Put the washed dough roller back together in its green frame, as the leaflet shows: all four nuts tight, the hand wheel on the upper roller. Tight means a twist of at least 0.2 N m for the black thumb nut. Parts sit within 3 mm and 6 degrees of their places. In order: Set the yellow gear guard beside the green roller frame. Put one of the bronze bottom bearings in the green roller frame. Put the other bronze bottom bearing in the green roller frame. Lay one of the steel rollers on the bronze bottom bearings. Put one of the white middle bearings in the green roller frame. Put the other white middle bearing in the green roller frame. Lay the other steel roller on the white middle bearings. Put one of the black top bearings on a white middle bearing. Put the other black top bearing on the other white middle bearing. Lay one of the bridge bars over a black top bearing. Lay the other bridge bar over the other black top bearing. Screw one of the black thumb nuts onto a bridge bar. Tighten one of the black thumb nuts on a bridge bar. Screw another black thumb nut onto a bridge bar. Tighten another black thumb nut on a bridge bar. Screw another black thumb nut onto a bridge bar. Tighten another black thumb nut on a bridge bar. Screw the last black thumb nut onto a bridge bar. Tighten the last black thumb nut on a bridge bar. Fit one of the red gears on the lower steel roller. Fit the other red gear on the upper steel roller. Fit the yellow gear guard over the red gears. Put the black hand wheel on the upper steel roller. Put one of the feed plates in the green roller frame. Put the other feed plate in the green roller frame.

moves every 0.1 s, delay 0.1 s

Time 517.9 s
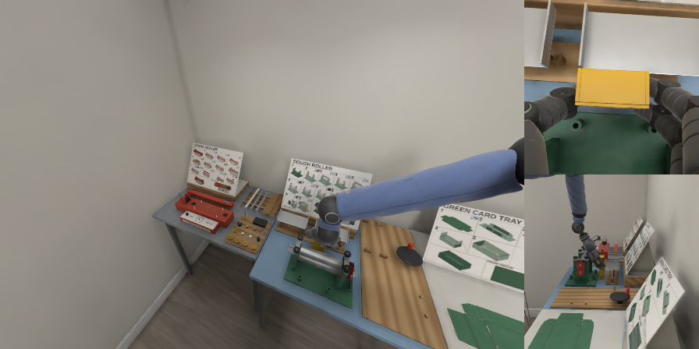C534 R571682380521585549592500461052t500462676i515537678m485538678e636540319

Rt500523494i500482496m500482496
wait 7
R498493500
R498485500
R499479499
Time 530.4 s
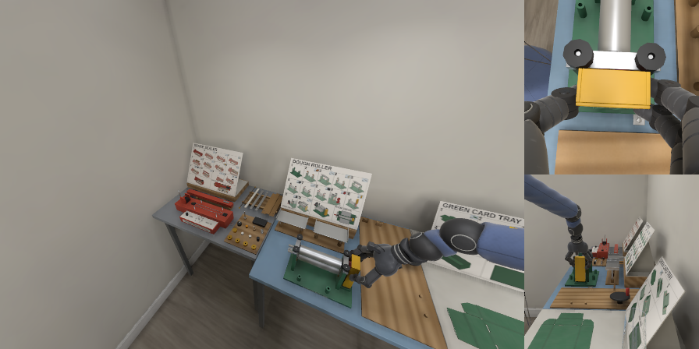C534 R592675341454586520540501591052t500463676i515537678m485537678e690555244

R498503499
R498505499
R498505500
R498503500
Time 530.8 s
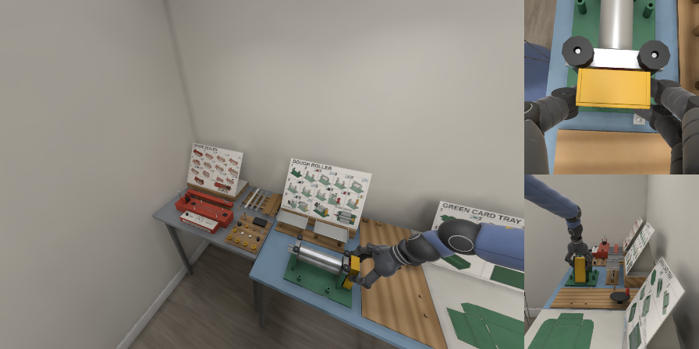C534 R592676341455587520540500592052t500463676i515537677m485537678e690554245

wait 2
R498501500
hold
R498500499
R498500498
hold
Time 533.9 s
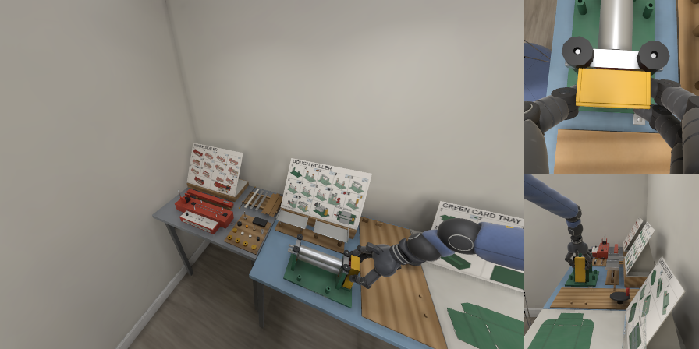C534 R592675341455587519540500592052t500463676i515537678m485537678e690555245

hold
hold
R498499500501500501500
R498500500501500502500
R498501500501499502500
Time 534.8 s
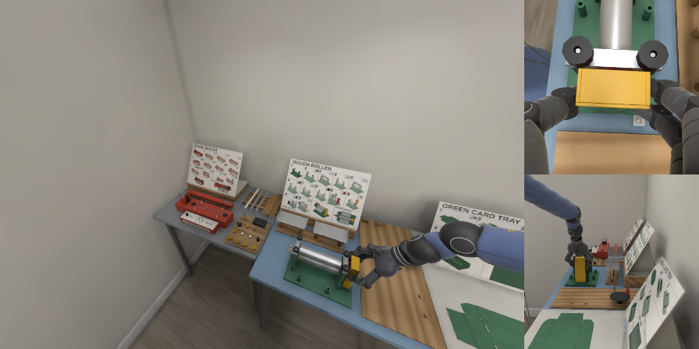C534 R592677341453586521540500592052t500463676i515537677m485537678e690556244

hold
hold
R497503500
R497506500
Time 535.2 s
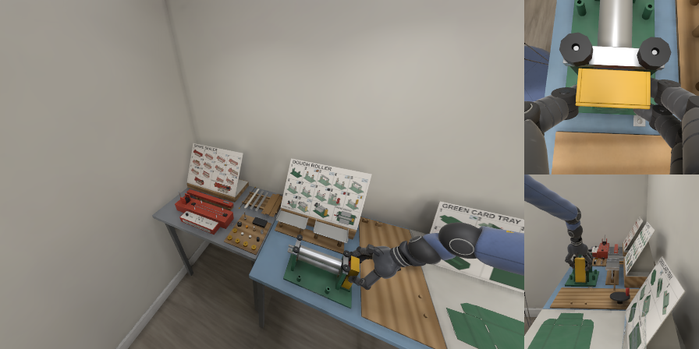C534 R592678341453586521540500592052t500463676i515537677m485537678e690557244

hold
R497501499
hold
hold
Rt500517495i500487498m500486497
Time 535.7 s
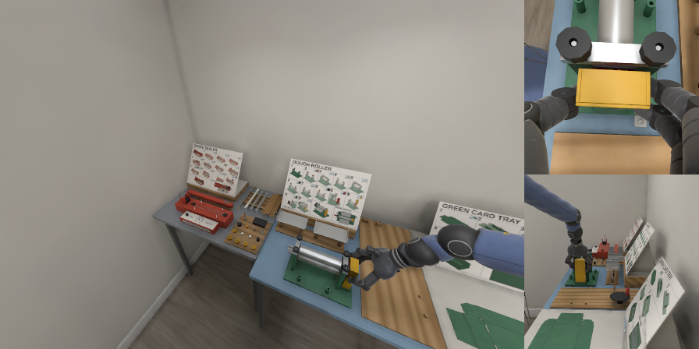C534 R592680341453586521540500592052t500463676i515537677m485537678e690558244

Rt500506499i500495500m500495500
Rt500499500i500501500m500501500
Rt500498500i500502500m500502500
Rt500497500i500504500m500503500
Rt500497500i500505500m500504500
Rt500494500i500508501m500504500
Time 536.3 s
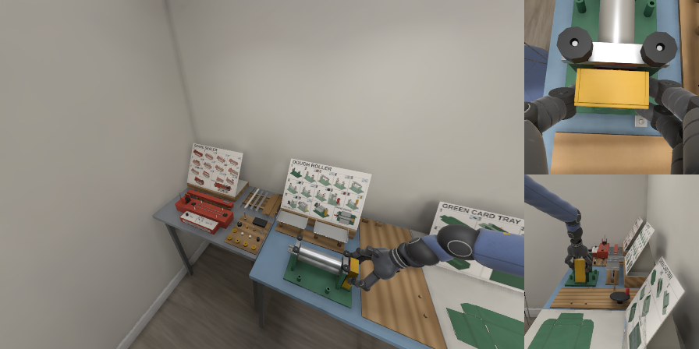C534 R592680341453586520540500592057t500459676i515538677m485540678e690558244

Rt500496500i500509501
Ri500509501m500502500
Ri500509501
R498499501i500508501
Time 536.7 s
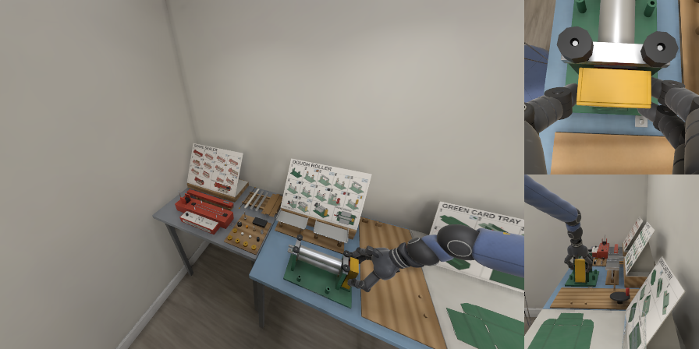C534 R592680341453586520540500592065t500455676i515542677m485543678e690558244

hold
R499497500i500506501
R504488497i500498500
R510477494i500495500
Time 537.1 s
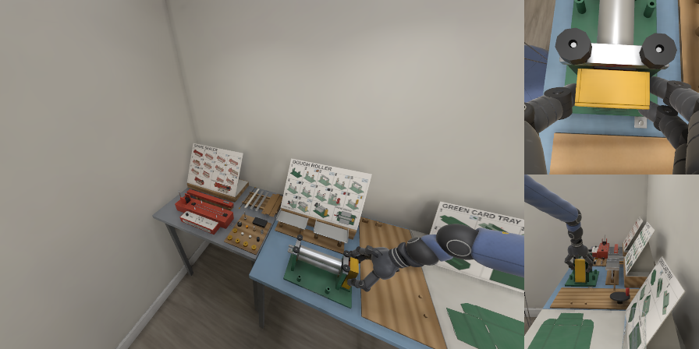C534 R592680341452586520540500592069t500455676i515550678m485544678e690558244

R514467494500499499500
R517464497499496497500i500497500e502476489
R522475506499487491500
R529488515500478485500
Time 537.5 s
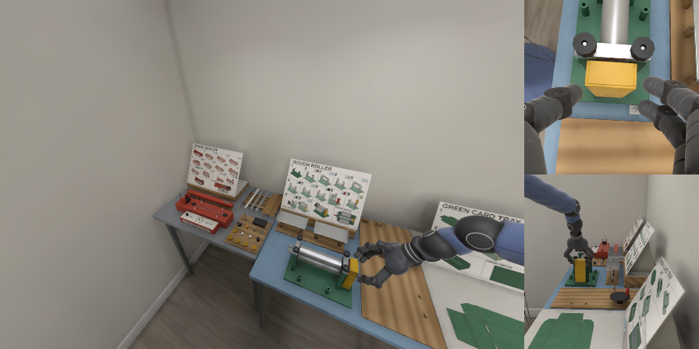C534 R599666340455587518535499594067t500455676i515545678m485544678e691548240

R532497519500475482500
R532500518501475480500e482470544
R533501516502476478500
R533501515504476477500
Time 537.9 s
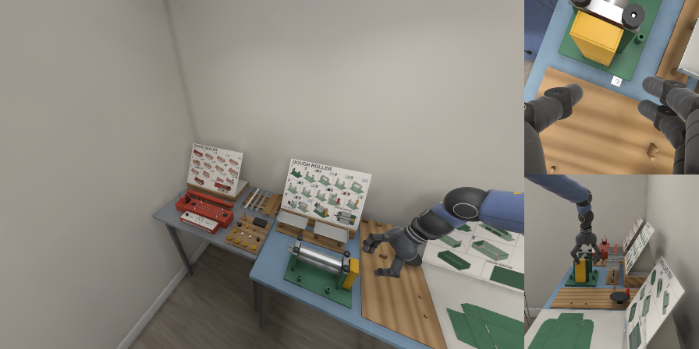C534 R612665346470595508504493600067t500455676i515545678m485544678e686539252

R532501514506478476500
R533501515507479476500e491496519
R533502515508480476500e498513510
R533503515510480475500e503520502
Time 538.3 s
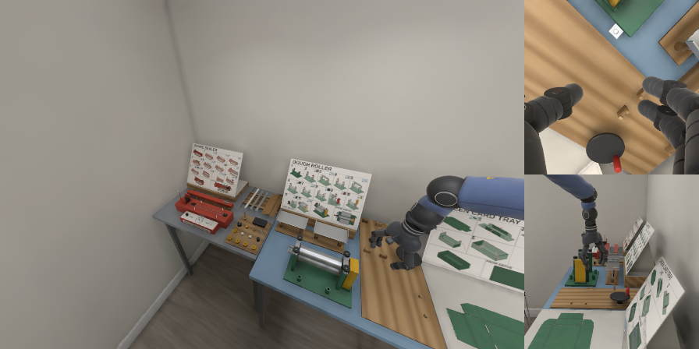C534 R627666352500599511468490594067t500455676i515545678m485544678e681532263

R533503514513481475500e503513498
R533503514514482476500e505511492
R532503514516483476500e512526480
R532503513517484477500e517535468
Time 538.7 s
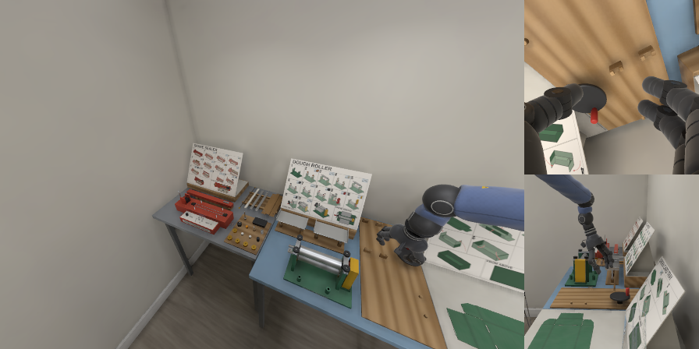C534 R643667360527591531440491579067t500455676i515545678m485544678e682537261

R529503510516487481500e516528465
R524502508514490485500
R520501507514491486500e514526460
R517501507513491488500e513530455
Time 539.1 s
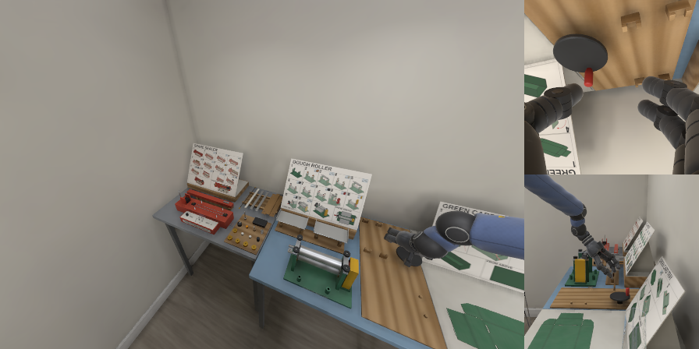C534 R655669366540573555424494564067t500455676i515545678m485544678e688547249

R516502504511492490500e511529457
R515501504511493492500e509527462
R514500504511494492500e506524469
R515501504511494492500e503525476
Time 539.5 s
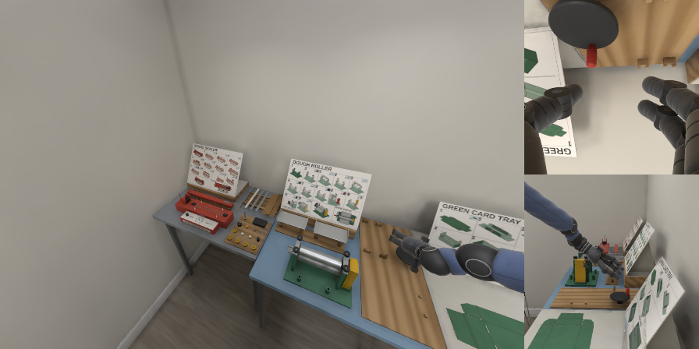C534 R663669370543558569416497555067t500455676i515545678m485544678e692558235

R517500506512493492500e502526483
R517504505513492492500e500530486
R518503505514493492500e499535492
R518504505514493492500e497532498
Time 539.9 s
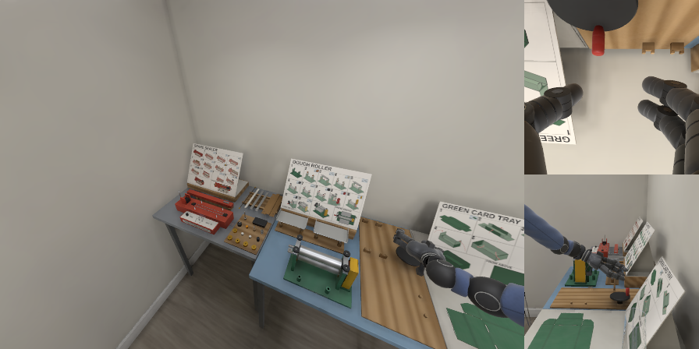C534 R671671373541540582411498545067t500455676i515545678m485544678e693572226

R513510503511494493500e496532501
R509514501509496495500e495532502
R503512500e496525502
hold
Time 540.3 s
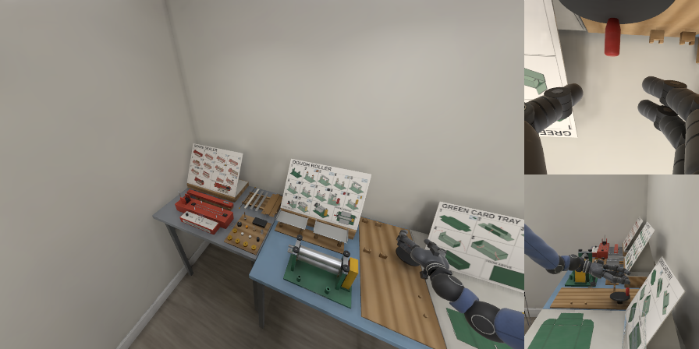C534 R676675375537526589408499539067t500455676i515545678m485544678e692580226

R499499499501500499500
hold
Rt500504500i500496500m500496500
Rt500512500i500488500m500488500
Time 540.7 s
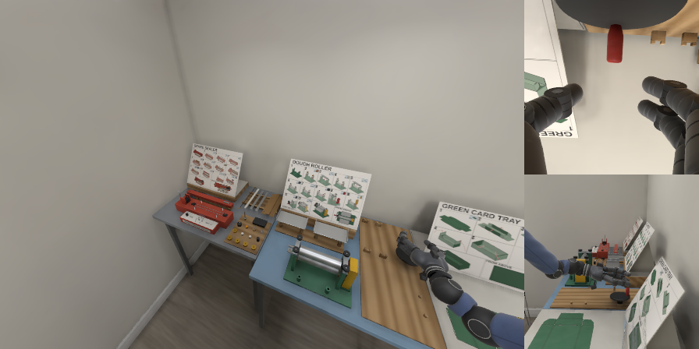C534 R676676375537524590408499539067t500455676i515545678m485544678e692583226

Rt500512500i500488500m500488500
Rt500512500i500487500m500488500
Rt500502499i500497499m500498499
Rt500509498i500492498m500492498
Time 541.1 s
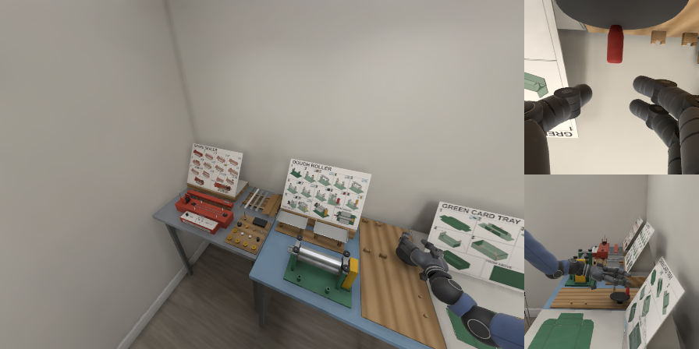C534 R676676375537524590408500539042t500467676i515532678m485532678e692583226

Rt500501500i500498500m500499500
Rt500509499i500493499m500493499
Rt500500501i500499501m500499501
Rt500504499i500496499m500496499
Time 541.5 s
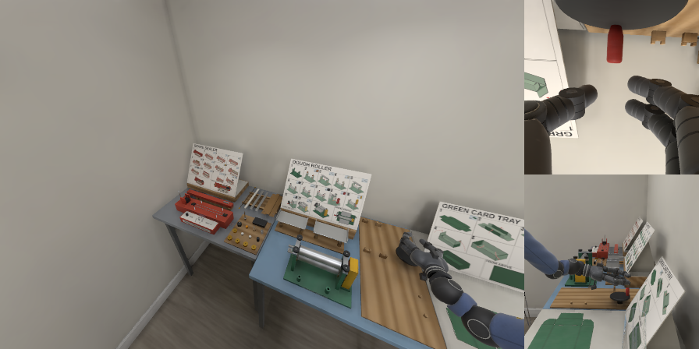C534 R676676375537524590408500539032t500473676i515527678m485527677e692583226

Rt500511497i500491498m500491498
Rt500498501i500501501m500501501
hold
hold
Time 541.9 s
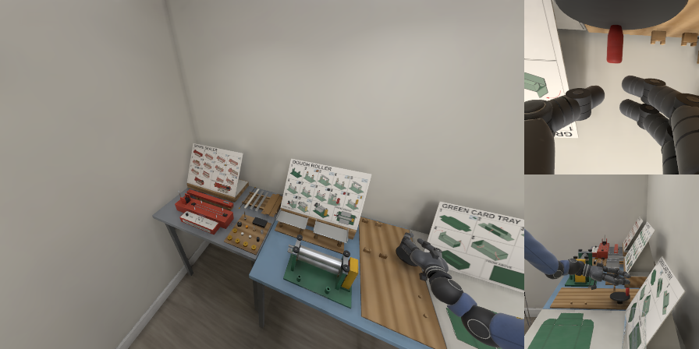C534 R676676375537524590408500539022t500477675i515523677m485523677e692583226

Ri500502500
hold
R498500500
R498508500e498511499
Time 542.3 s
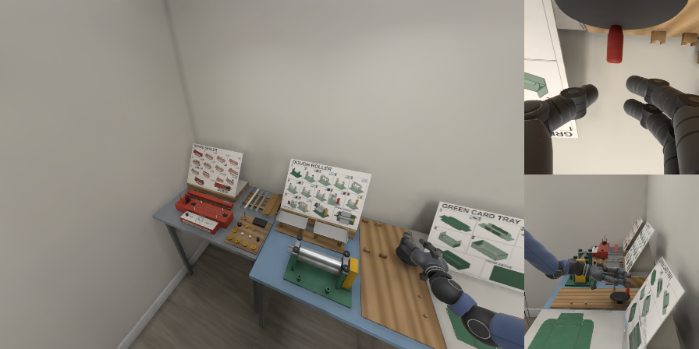C534 R676676375537524590408500539030t500473676i515526678m485526678e692583226

R499516499e496521499
R499521499e495522503
R499521499e495518507
R499517499e496512507
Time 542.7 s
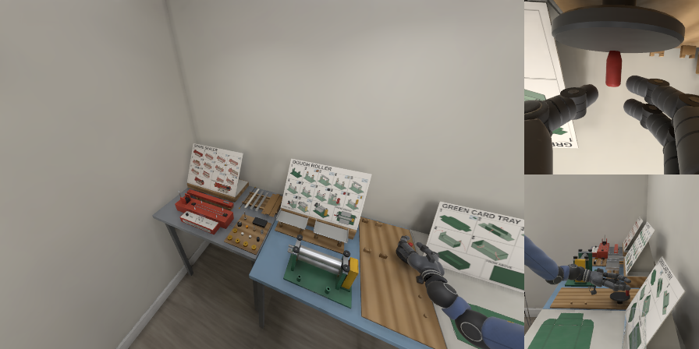C534 R676684375537524590408499539031t500473676i515526678m485526678e690589226

R499512499
R498505499
hold
hold
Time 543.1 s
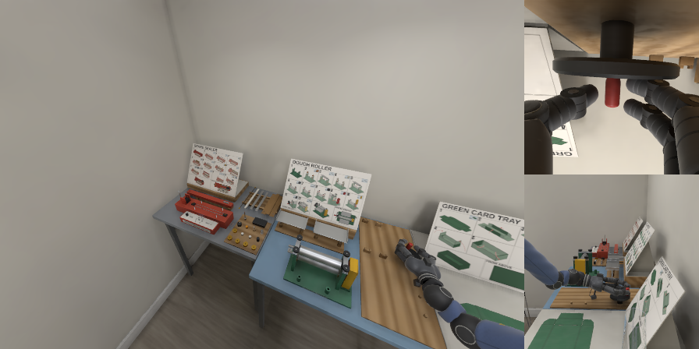C534 R676689375537524590408499539031t500473676i515526678m485526678e689593228

R499498500
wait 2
Rt500505500i500495500m500495500
hold
Rt500505500i500495500m500495500
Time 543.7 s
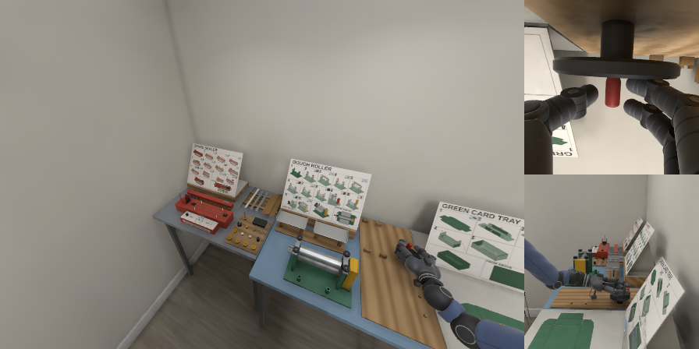C534 R676689375537524590408499539026t500475676i515524678m485524678e689593228

Rt500505500i500495500m500495500
Rt500505500i500495500m500495500
Rt500505500i500495500m500495500
Rt500499500i500499500m500494500
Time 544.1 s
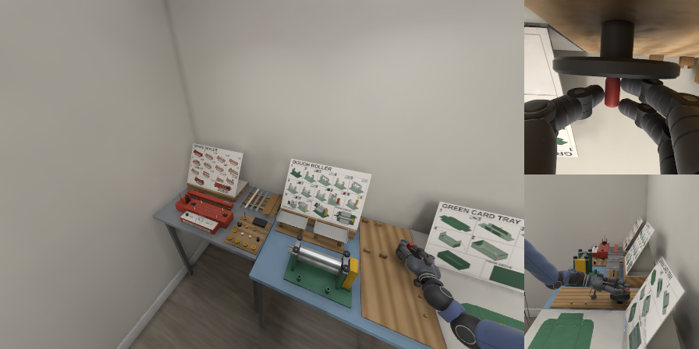C534 R676688375537524590408499539016t500481676i515519678m485519678e689593228

Rt500504499i500497499m500497499
Rt500513495i500490496m500491496
Rt500521491i500485494m500486494
Rt500522490i500483493m500484493
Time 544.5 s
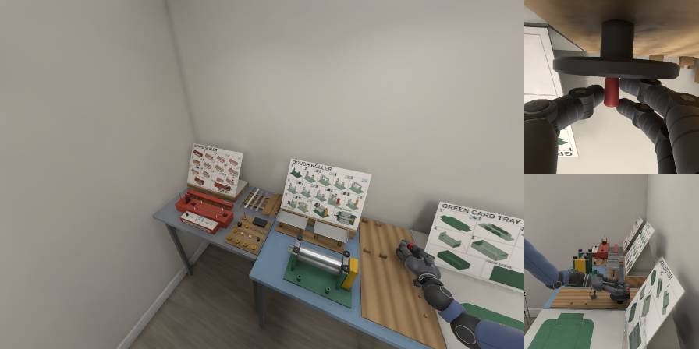C534 R676688375537524590408499539012t500482676i515517678m485516678e689593228

Ri500483493m500483493
hold
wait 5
R499495499
R499489499
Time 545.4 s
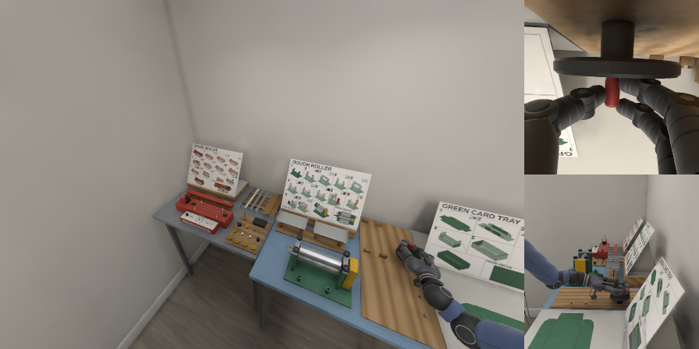C534 R676688375537524590408499539011t500483676i515517678m485516678e689592228

R499482500
R498477500
R499476500e504487494
R499479500
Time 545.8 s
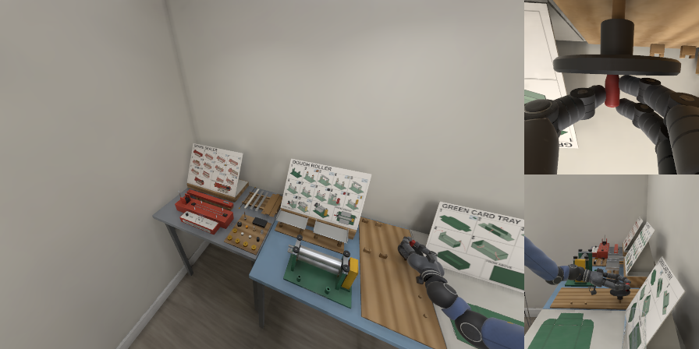C534 R676681375538524590408499539010t500483676i515517678m485516678e690590225

R498486500
hold
R499497499
hold
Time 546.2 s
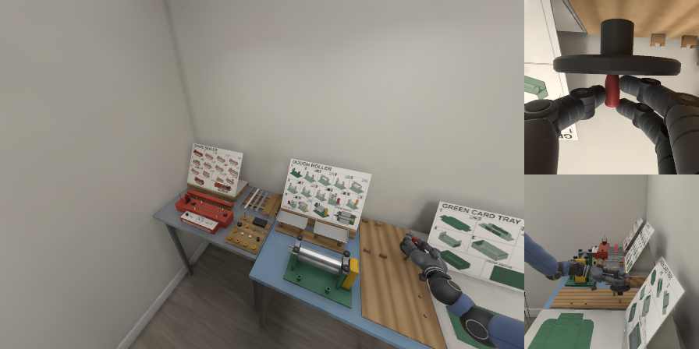C534 R676677375537524590408500539010t500483676i515517678m485516678e691586224

hold
R497485500
R495470500500499499500
R488459499498497497500e505480486
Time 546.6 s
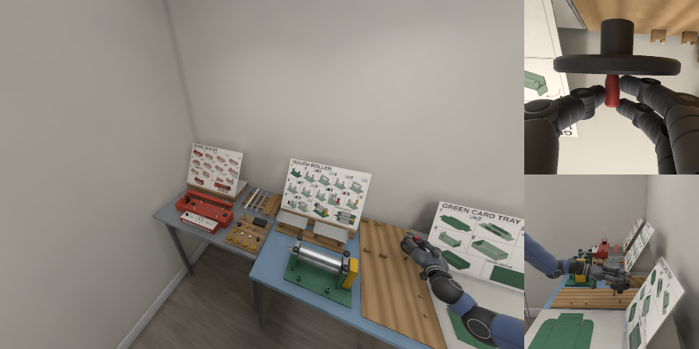C534 R676673375537523590408500539010t500483676i515517678m485516678e691585223

R479455499497494496500e505476484
R467459500495490494500e505475485
R456470501494486491500e503481490
R450483501493484490500e502486496
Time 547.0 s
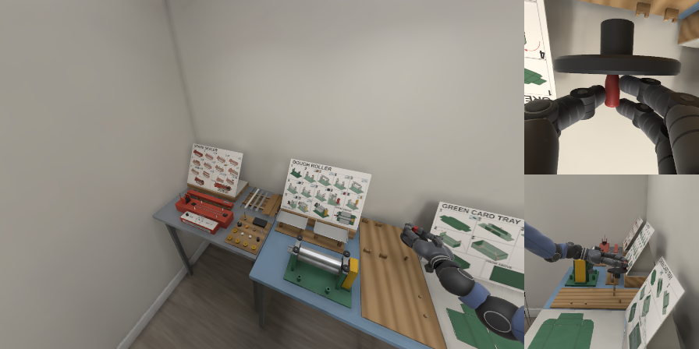C534 R665656375529526592404509528010t500483676i515517678m485516678e694575217

R447491501492483490500e501487503
R445497501490483490500e501487506
R445496501489483490500e501483510
R443498501488484490500e500482517
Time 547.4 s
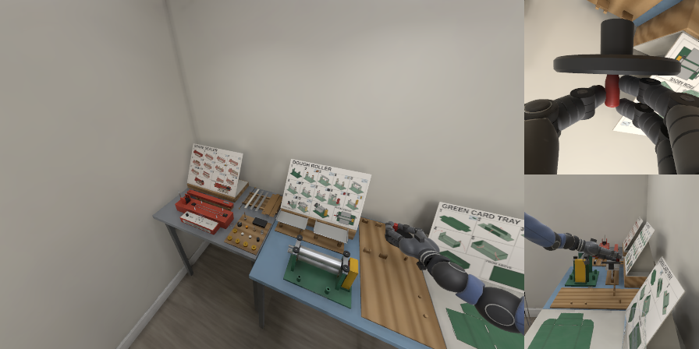C534 R642654375512534593403526503010t500483676i515517678m485516678e694570217

R444497501487484490500e499481521
R444497502487484491500e497477530
R444498501486485491500e495473538
R444497502485486491500
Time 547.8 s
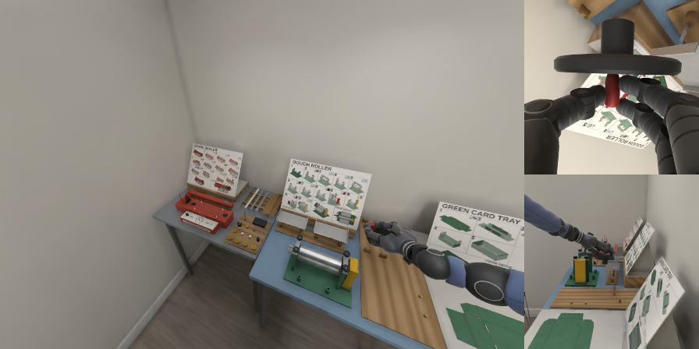C534 R618654375498549587411538476010t500483676i515517678m485516678e694563227

R444497502484487491500e486464558
R444497502483487491500e480461566
R444498502482488491500e477476565
R448498502483490492500e474485563
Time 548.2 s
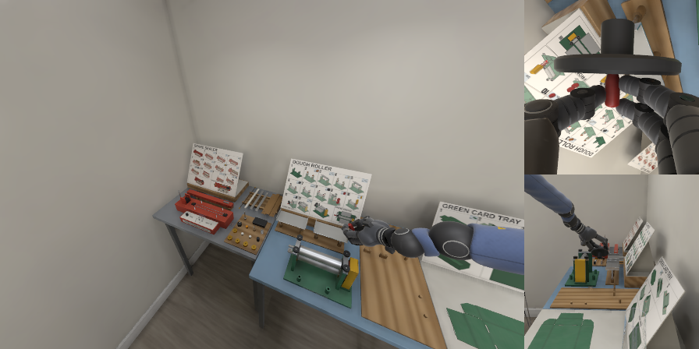C534 R595653375490568573423541451010t500483676i515517678m485516678e688549251

R450498502484491492500
R453497502485492492500
R453497502484493492500
R453497502484493492500e448467566
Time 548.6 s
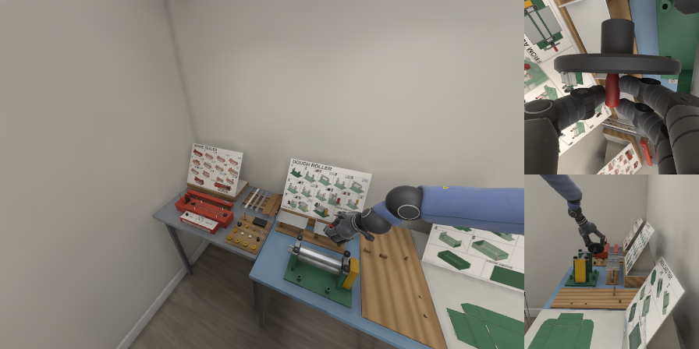C534 R575653375490583555436537433010t500483676i515517678m485516678e675540277

R453498503484494492500
R453498502484494492500
R453498502484495492500
R452498502484495491500e433483553
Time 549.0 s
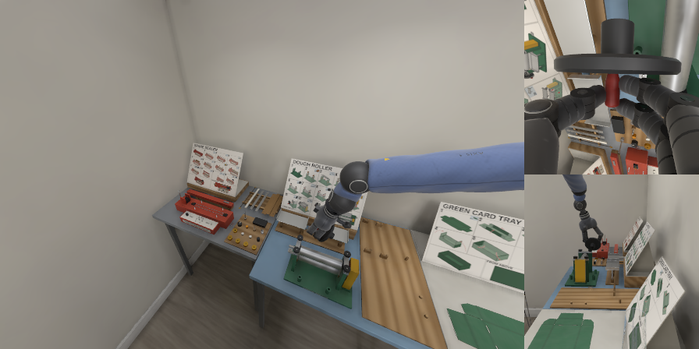C534 R554653375497595532447526419010t500483676i515517678m485516678e646526308

R450499503484495491500e429486550
R450501503484496491500e428492546
R450503503484497491500e425499543
R452508502484498492500e426506538
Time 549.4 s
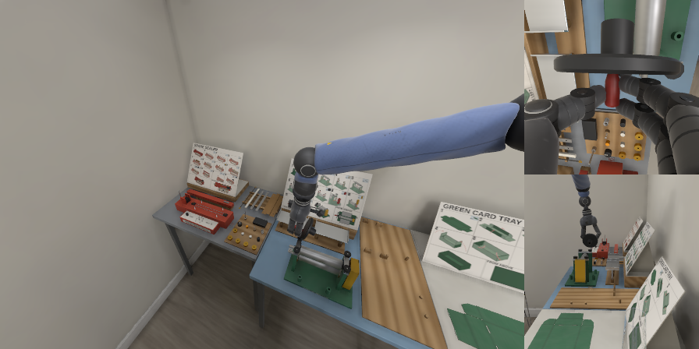C534 R537654375506599513454514412010t500483676i515517678m485516678e624522323

R453515502484498492500
R459524502487498492500e424511529
R466532501489499493500e427511523
R475538500492500495500e445520517
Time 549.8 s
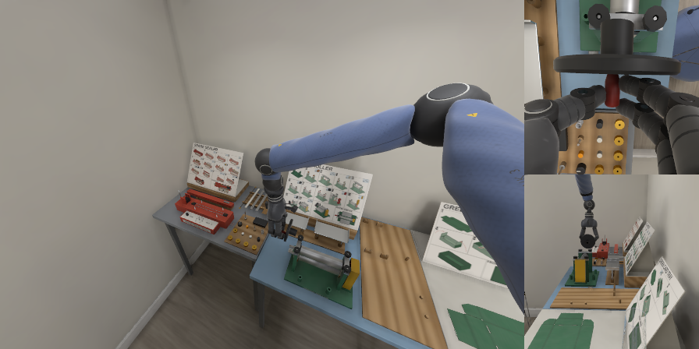C534 R518664375519598490457499410010t500483676i515517678m485516678e585526339

R483542500495500497500
R492540500
R497532499
R500519499501499500500
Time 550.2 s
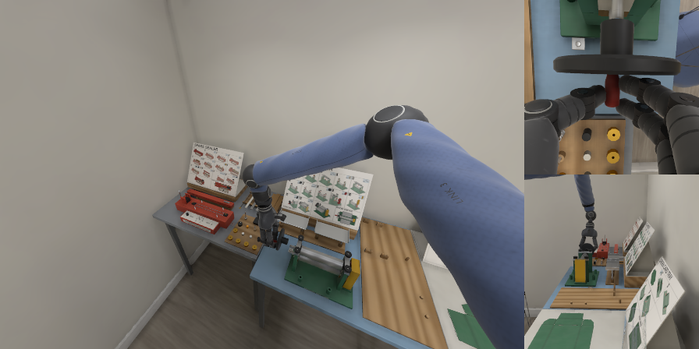C534 R514680375521596484457495410010t500483676i515517678m485516678e575536343

R499507499
hold
hold
hold
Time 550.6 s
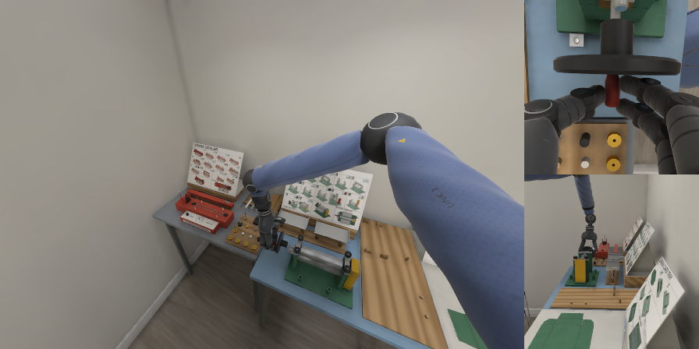C534 R513683375522597485458495409010t500483676i515517678m485516678e574540344

hold
hold
R501499499
hold
hold
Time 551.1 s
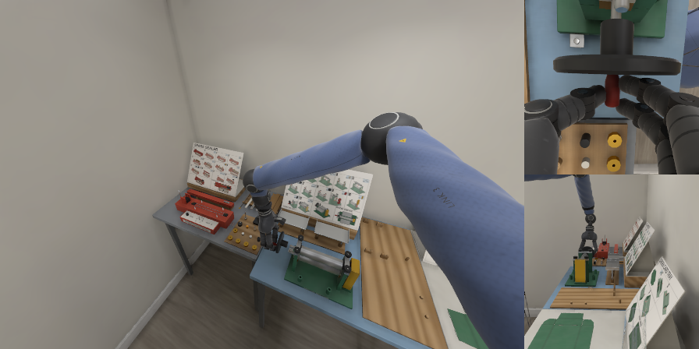C534 R514683375521597485458496409010t500483676i515517678m485516678e574540344

hold
R502498497499501499500
R504498496499502499500
R505498496
R505499497
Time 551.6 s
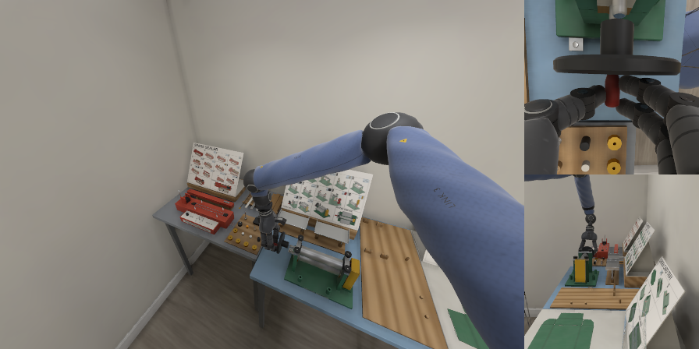C534 R515683375522596484457495410010t500483676i515517678m485516678e575540344

R504499497m500482492
R504498497
R503498498
hold
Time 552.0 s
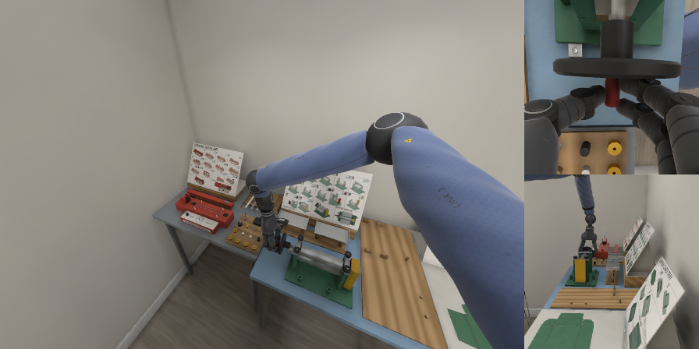C534 R517683374522596484456495410010t500483676i515517678m485516678e577540343

hold
hold
R505499496
R510499494
